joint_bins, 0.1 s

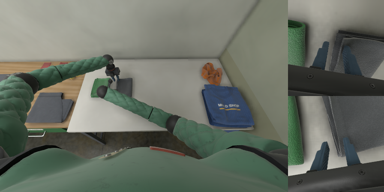R joints 28 -2 -66 84 -6 -91 63, 657 245 860, 50 -12 -86, -1 -99 13, 30. L joints 58 40 -84 79 77 -69 38, 805 252 859, -8 -14 -99, 0 -99 14, 30. Torso joints 930. Base. Head 0 58. Camera 134 6 1674, 52 0 -85, 0 -100 0

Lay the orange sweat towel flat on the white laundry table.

127 128 130 130 131 131 129 70 131 129 125 130 126 125 131 69 129 128 128 128 128 128
